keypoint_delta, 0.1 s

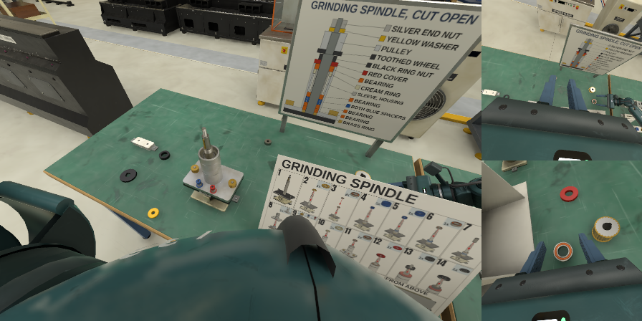R 415 504 275, -67 67 32, 43 0 90, 65. L 15 -16 363, 31 67 67, 91 0 -42, 24. Base. Head 15 50. Camera 567, 0 77 64, 100 0 0

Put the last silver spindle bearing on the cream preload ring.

R499513498499500496497500497 L500500500 B500500500
